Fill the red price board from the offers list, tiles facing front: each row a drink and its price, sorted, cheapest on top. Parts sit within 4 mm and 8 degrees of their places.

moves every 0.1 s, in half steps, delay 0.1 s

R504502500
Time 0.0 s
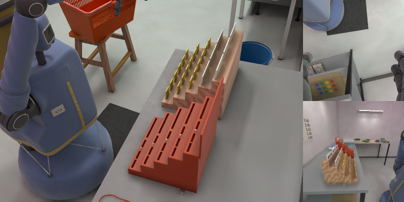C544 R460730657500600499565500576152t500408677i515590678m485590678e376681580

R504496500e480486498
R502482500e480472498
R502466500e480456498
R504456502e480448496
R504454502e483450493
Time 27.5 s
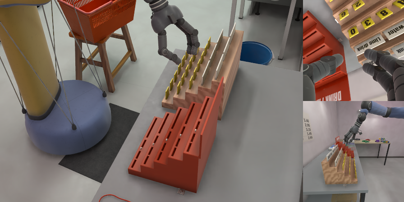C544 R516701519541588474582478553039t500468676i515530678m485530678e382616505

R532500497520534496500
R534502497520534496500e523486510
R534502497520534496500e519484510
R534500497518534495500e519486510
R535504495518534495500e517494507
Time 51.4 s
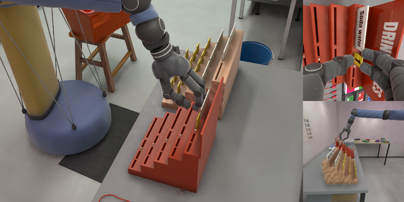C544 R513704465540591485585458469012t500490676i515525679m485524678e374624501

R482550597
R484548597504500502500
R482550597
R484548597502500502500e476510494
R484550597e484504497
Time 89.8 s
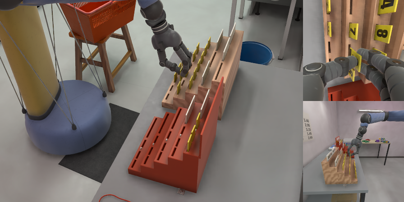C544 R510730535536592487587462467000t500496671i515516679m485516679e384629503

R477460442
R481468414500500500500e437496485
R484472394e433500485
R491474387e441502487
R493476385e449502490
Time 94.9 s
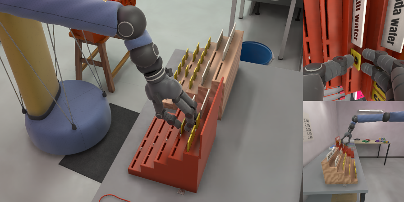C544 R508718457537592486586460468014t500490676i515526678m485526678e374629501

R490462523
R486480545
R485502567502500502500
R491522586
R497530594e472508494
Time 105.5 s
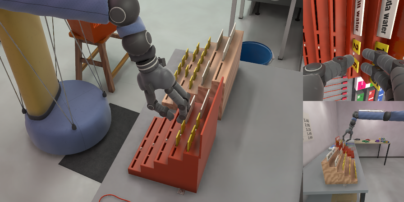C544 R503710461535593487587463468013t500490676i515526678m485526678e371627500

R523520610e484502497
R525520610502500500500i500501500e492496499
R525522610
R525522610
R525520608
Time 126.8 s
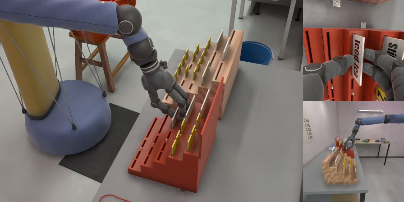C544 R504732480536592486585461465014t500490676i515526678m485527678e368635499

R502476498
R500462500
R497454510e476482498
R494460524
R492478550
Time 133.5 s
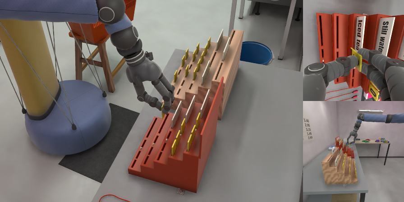C544 R493717469536593487587462468000t500498673i515517680m485518680e358633498

R515534465
R518540481
R517538489
R514528495e490498499
R508518499500500498500
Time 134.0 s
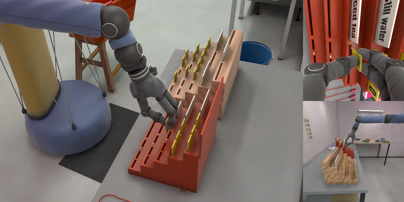C544 R497724462535593487587462468000t500498673i515517680m485518680e363634498

R504508498
hold
hold
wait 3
R502506498500502500500
R502508498500504500500
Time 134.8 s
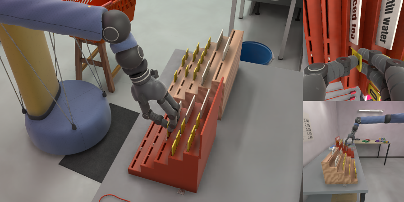C544 R497725462536592487586461468000t500498673i515517680m485518680e363634498

R502510498500506502500
R504508498
R504508498
R502508498500502500500
R500510498
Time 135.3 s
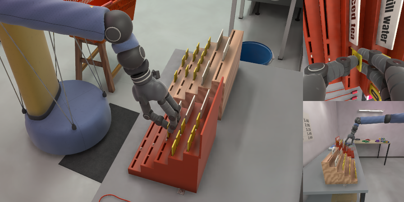C544 R497727462535592485586462465000t500498673i515517680m485518680e364634498

R502512500
R502514498
R502516498
R500518498
R502518498
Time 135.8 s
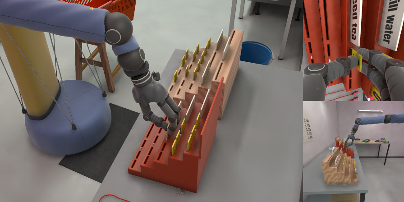C544 R497729462535592485585462465000t500498673i515517680m485518680e364635498

R502516498
R502514498
R502512498
hold
hold
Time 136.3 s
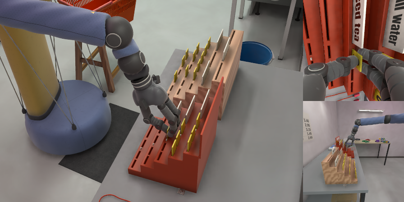C544 R497731462535592485585462465000t500498673i515517680m485518680e364635498

Rt500494503i500506500m500507500
Rt500491504i500505499m500506499
Rt500488506i500505499m500505499
Rt500494503i500506500m500505500
Rt500500499i500505500m500503500
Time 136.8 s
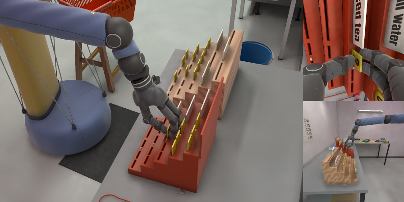C544 R497732462535592485585462465012t500488677i515522679m485524680e364635498

Ri500503499m500501499
Rm500500499
Rm500500499
hold
hold
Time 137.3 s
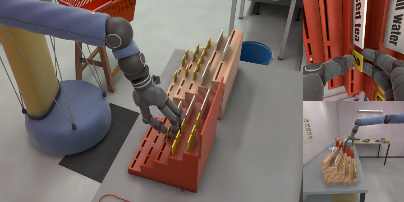C544 R497732462535592485585462465013t500490676i515526678m485526679e364635498

R502498500
R502490500
R502476498
R500462500
R499454510
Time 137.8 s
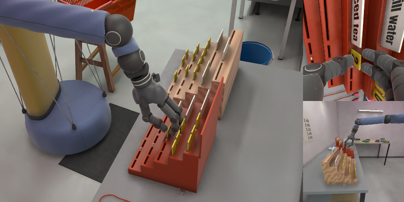C544 R497729462535592485585462465013t500490676i515526678m485526679e364635498

R496458526
R502472550
R506490577e480490498
R516506598502498502500
R525510608
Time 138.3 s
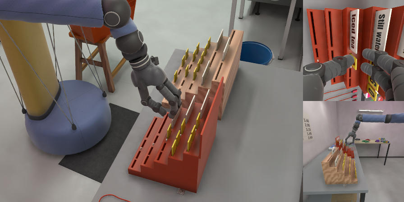C544 R497719475536592485585461465013t500490676i515526678m485526679e362632498

R531516613
R533514611
R533514611502498500500e526486506
R533514611
R533512611
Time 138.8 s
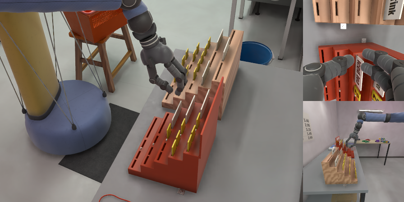C544 R504722504535592485586462466013t500490676i515526678m485526679e371630500

R531514611
R533516611e549488512
R533514611502498500500e551486514
R533512611e557482519
R531516609
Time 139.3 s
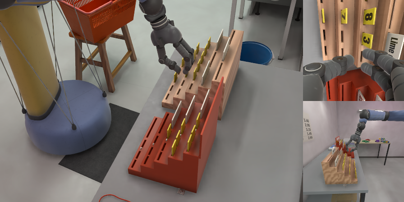C544 R512724534535592486586462466013t500490676i515526678m485526679e388627505

R533514609500498500500
R533514611e570488530
R533514609502498502500e574486534
R533512609e575486538
R538516605e577488542
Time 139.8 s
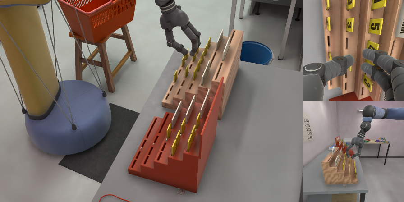C544 R521727564535593486587463467013t500490676i515526678m485526679e409624514

R540518598e575492544
R540526575e563498539
R534534551
R522544526
R511548509
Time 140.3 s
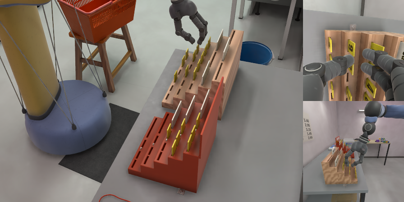C544 R529732585535593486587463467013t500490676i515526678m485526679e426626524

R504546500
R502540498
R502528498
R502516498
hold
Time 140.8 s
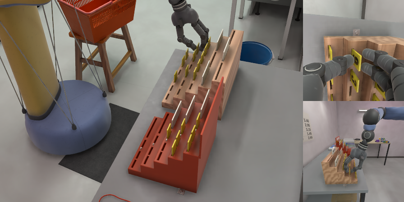C544 R530741585535593487587463467013t500490676i515526678m485526679e427630524

R500506496500498500500
hold
hold
hold
hold
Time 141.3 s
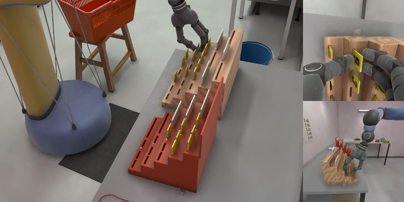C544 R530742585535593487587463468013t500490676i515526678m485526679e427631524

R502504498t500506497i500494500m500495500
Rt500510494i500495501m500494501
Rt500509495i500495501m500494501
Ri500493500m500493500
Rt500503499i500492500m500492499
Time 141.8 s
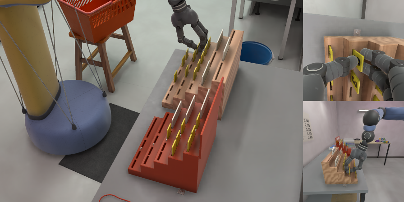C544 R530742585535593487587463468000t500498671i515521679m485521680e427631524

Rt500504499i500492499m500491498
R502506498i500491498
Rt500506498i500489496e498490500
Rt500507498i500488496
Rt500508497
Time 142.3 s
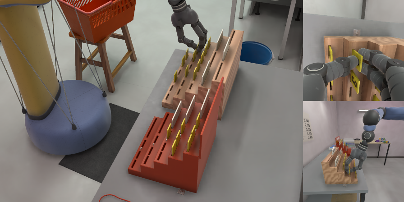C544 R530741585535593487587462468000t500498672i515518680m485518680e427630524

Rt500509496i500488496
hold
hold
R502502498
R502494498
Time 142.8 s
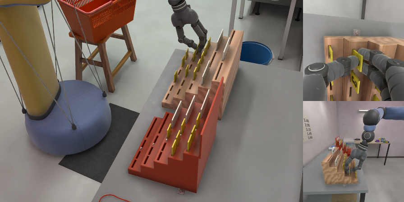C544 R530741585535593487587463468000t500499672i515518680m485519680e427630524

R502476498
R498458498
R491448493
R483446487e471464486
R473458464e452472472
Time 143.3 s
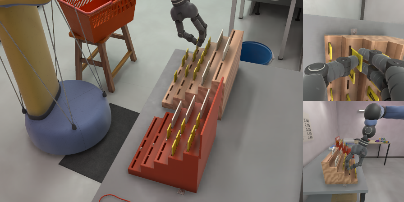C544 R529733585535593487587462468000t500499672i515518680m485519680e425626523

R464470443e437482463
R461484415e418496451
R464492399e408502449
R467496389e404506450
R469496387e403508454
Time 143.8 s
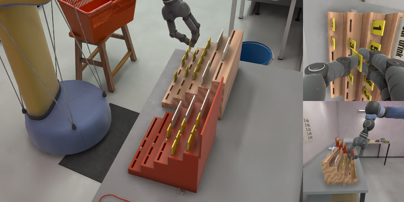C544 R519724566535593487587463468000t500499672i515518680m485519680e404624511

R469496387e409510461
R469496387e411510465
R471496385e414512469
R471496387e412514471
R471496385498502500500e418514475
